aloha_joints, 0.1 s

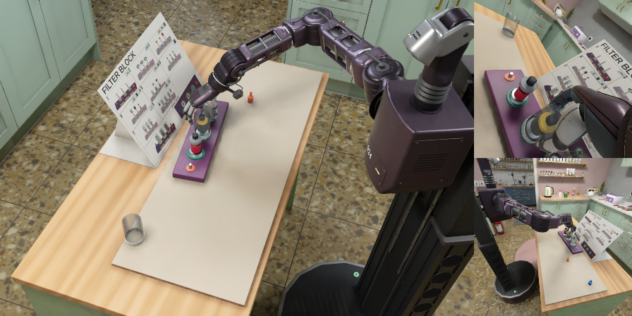R joints 71 78 -86 99 -110 42 -159, 484 -382 106, 0 0 -100, 99 13 0, 54, tips 12 6 104, 20 72 106, 5 72 106, -8 34 55, -18 33 50. Torso joints 687. Base. Camera 562 749 1168, -11 -67 -74, -99 13 4
[1.241, 1.359, -1.507, 1.730, -1.921, 0.728, -2.770, 0.67, 0.012, 0.006, 0.104, 0.020, 0.072, 0.106, 0.005, 0.072, 0.106, -0.008, 0.034, 0.055, -0.018, 0.033, 0.050, 0.687, 0.000, 0.000, 0.000]

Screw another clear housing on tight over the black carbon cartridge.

[1.238, 1.357, -1.508, 1.727, -1.922, 0.724, -2.768, 0.64, 0.012, 0.009, 0.104, 0.020, 0.070, 0.106, 0.005, 0.069, 0.106, -0.008, 0.034, 0.055, -0.017, 0.033, 0.050, 0.687, 0.000, 0.000, 0.000]
